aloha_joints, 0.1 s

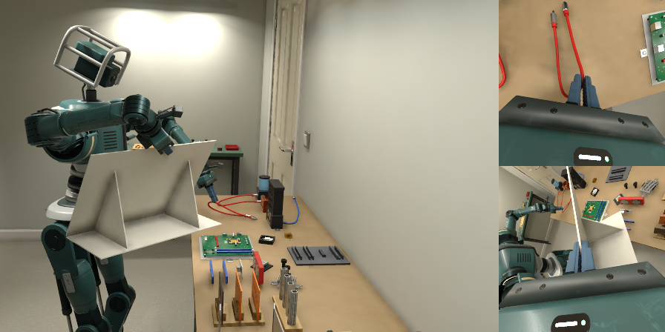R joints 130 70 -119 66 -29 97 -38, 460 -405 467, 12 78 -61, 70 -50 -51, 3. L joints 70 77 -100 115 -127 44 44, 436 343 95, 44 -8 -90, -16 -99 1, 6. Torso joints 490. Base. Camera 890 -1702 740, -14 96 -23, 99 16 5
[1.216, 1.347, -1.740, 2.008, -2.220, 0.777, 0.773, 0.05, 2.277, 1.222, -2.072, 1.147, -0.507, 1.696, -0.662, 0.02, 0.490, 0.000, 0.000, 0.000]

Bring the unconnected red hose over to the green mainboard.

[1.119, 1.274, -1.759, 2.009, -2.378, 0.777, 0.928, 0.05, 2.278, 1.221, -2.072, 1.145, -0.505, 1.700, -0.658, 0.00, 0.490, 0.000, 0.000, 0.000]
